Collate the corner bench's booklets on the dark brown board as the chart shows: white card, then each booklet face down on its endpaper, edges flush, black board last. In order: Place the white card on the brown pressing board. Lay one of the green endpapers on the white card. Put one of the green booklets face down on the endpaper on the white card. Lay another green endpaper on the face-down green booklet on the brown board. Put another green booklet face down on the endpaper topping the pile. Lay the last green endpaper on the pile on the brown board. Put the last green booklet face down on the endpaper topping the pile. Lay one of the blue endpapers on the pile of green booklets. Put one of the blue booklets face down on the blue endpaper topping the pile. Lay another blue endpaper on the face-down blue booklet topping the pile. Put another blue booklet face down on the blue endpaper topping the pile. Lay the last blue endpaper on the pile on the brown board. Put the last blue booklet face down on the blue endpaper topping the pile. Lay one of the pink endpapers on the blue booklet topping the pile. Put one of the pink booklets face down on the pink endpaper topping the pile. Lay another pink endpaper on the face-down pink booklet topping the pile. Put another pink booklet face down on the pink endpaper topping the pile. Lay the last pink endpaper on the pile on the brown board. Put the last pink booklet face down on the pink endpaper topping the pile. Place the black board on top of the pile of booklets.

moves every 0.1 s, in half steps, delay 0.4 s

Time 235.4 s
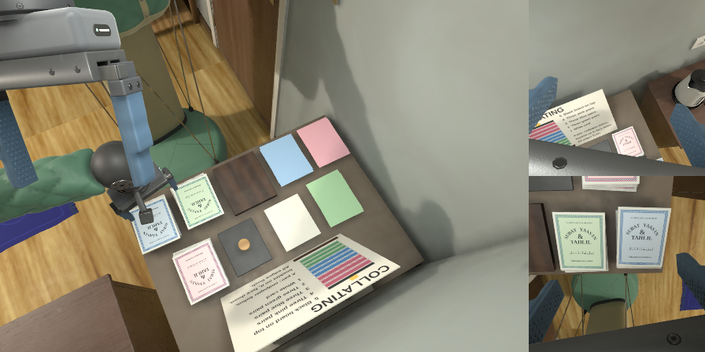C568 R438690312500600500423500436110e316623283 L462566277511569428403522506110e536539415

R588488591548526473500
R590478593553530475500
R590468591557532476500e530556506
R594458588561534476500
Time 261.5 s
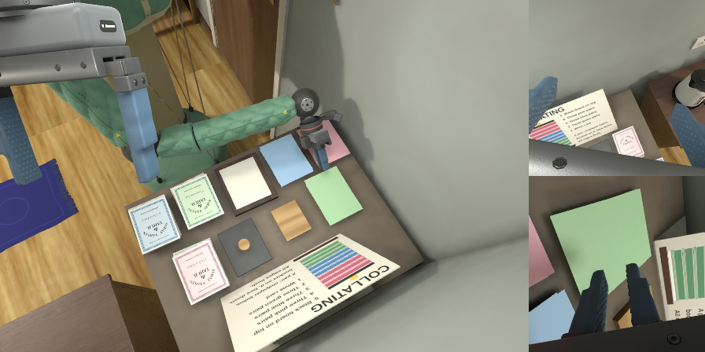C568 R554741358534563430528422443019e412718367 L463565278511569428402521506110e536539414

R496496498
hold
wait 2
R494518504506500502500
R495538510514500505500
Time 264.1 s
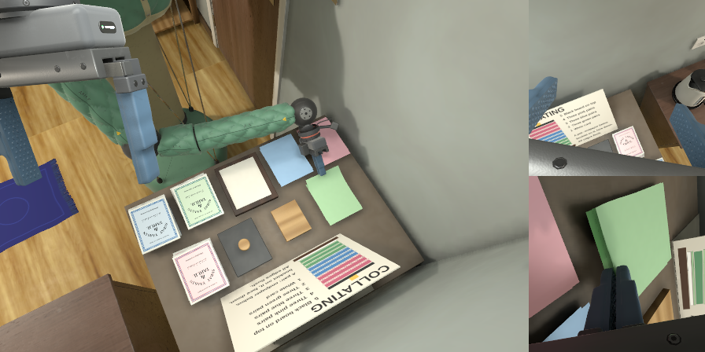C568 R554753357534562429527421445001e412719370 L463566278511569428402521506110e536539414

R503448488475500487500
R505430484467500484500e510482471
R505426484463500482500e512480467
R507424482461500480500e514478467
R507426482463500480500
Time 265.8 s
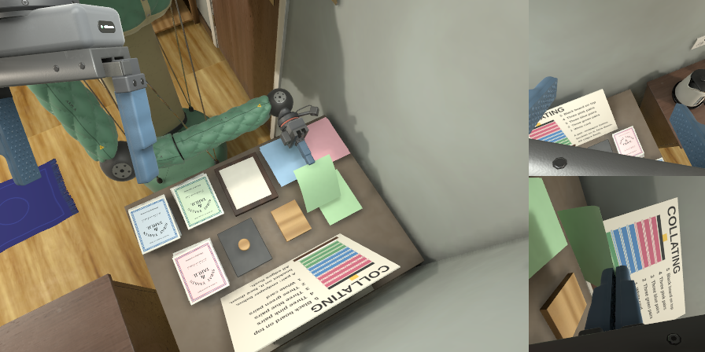C568 R538724354544514411506401487001e400718354 L463566278511569428402521506110e536539414

R363504522510502505500e393514491
R361504525512502505500e389510493
R383504521510502505500e408506496
R409504518510502505500e428502496
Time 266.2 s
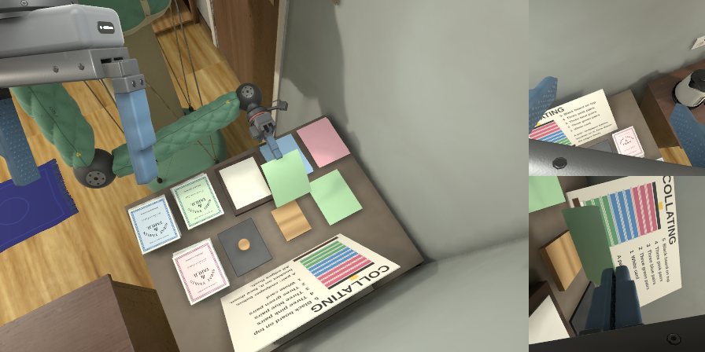C568 R513723358544516412507401485001e380722350 L463566278511569428402521506110e536539414

R449502511
hold
hold
R502498502
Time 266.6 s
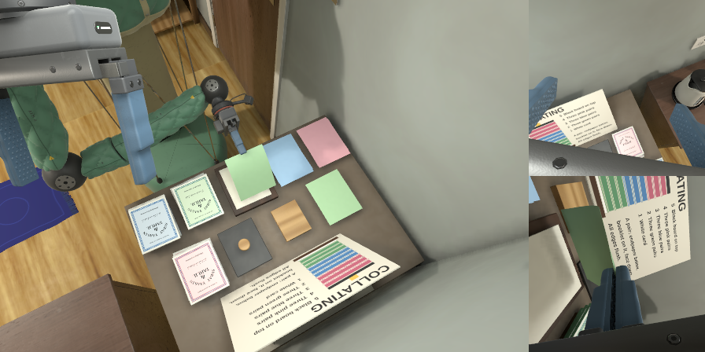C568 R487724362542526413511403477001e358724348 L463566278511569428403521506110e536539414

hold
hold
R498498504
hold
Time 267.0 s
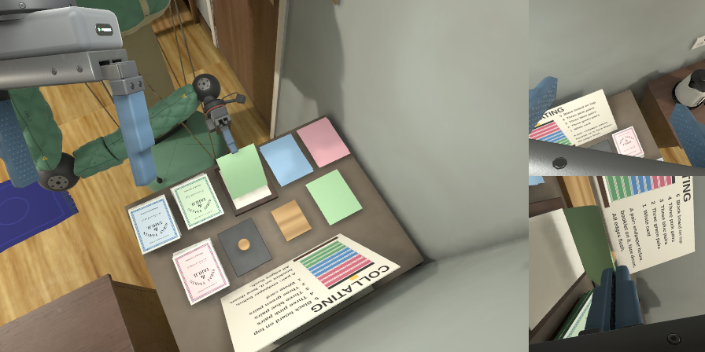C568 R483725363542528413512404475001e353725348 L463566277511569428402521506110e536539414

R500498504
hold
hold
hold
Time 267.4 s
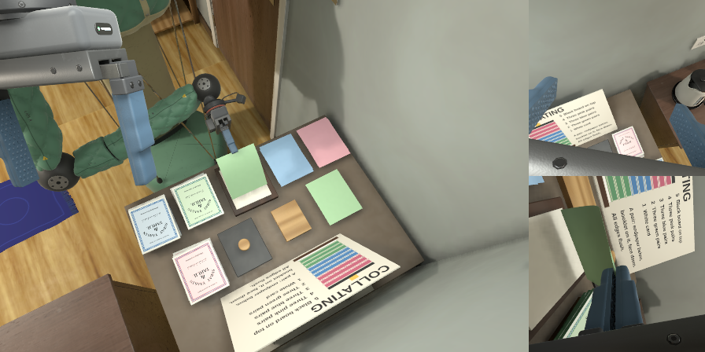C568 R483725363541528413512404475001e353725348 L463566278511569428403521506110e536539414

R500520502508500505500
R502546500517500509500
R502564500525500513500
R500570502531500514500e493508514
R495570512537500516500e493508516
R491566519539500518500
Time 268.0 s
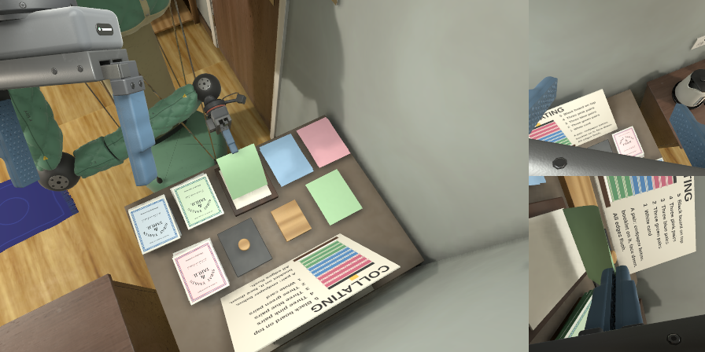C568 R483728363541532414514405471001e352726350 L463566277511569428403521506110e536539414

R493550518533500516500
R495538514527500512500
R496522508518500507500
R498514508512500505500
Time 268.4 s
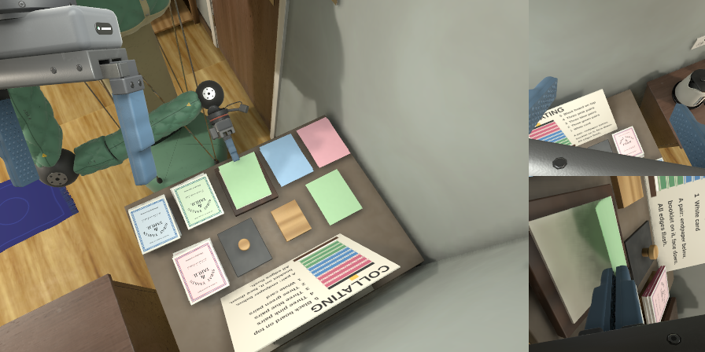C568 R483743364536554424523416451001e350728354 L463566277511569428403521506110e536539414

R498506504
hold
hold
hold
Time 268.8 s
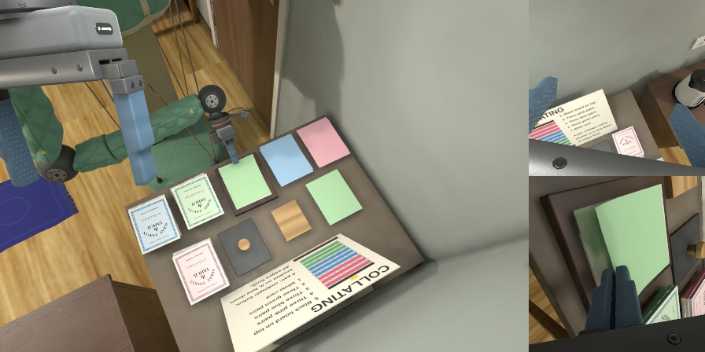C568 R482750366531569434529427438001e349729357 L463566278511569428403521506110e536539414

R500498504500498500514
R500498504500498500513
R500498502500500500500
hold
R498498506
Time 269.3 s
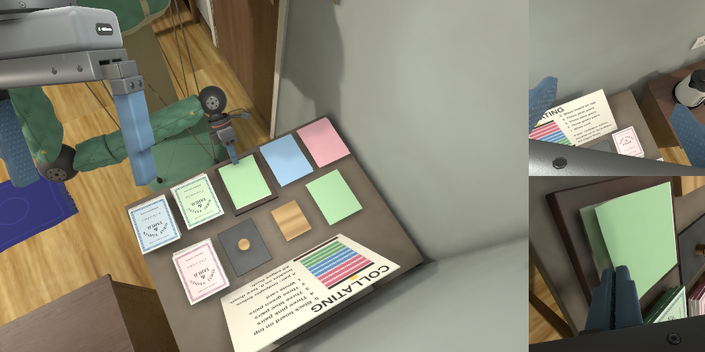C568 R482751366531571436530429436001e349729357 L463566277511569428403521506110e536539414

R495496512
R493496516
R491496519
R493486514498500500500
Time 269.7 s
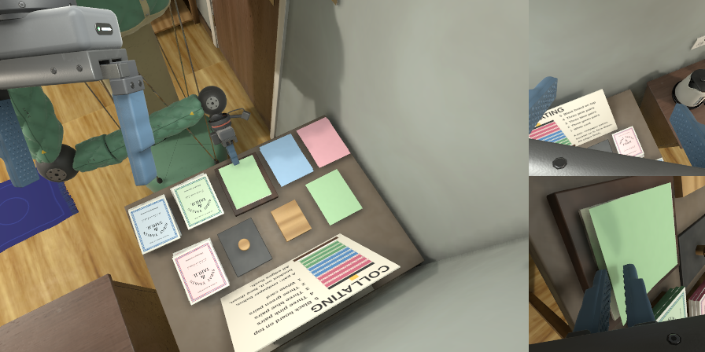C568 R482751366531571436530429436014e349729357 L463566277511569428403521506110e536539414

R498466506494500498500
R502448500490500495500
R502440498488500495500e519492481
R500452500492500496500e517492481
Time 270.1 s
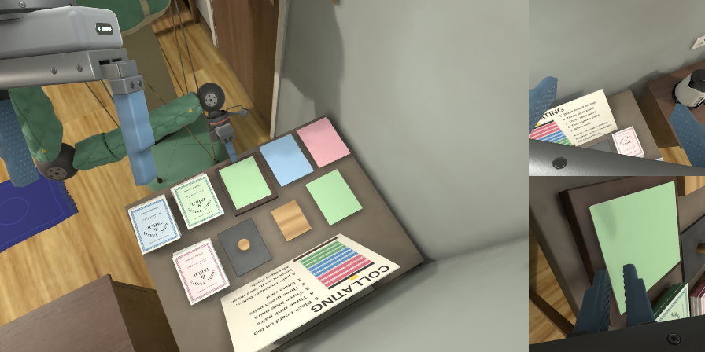C568 R480750369531571436531429436014e348730359 L463566278511569428403521506110e536539414

R500476500496500498500
R500492502
hold
hold
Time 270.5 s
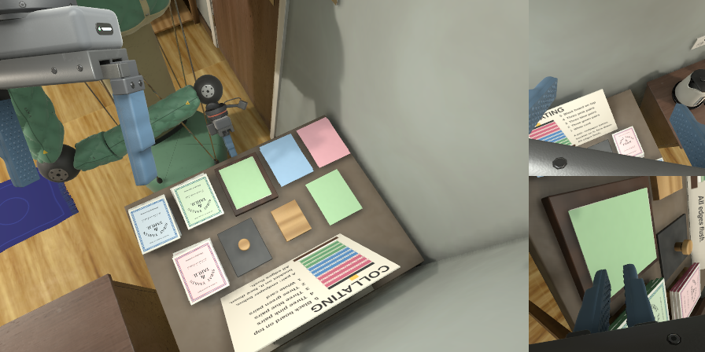C568 R481740369533565432528424441014e350729356 L463566277511569428403521506110e536539414

hold
hold
R502500502
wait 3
R492496495505516484510
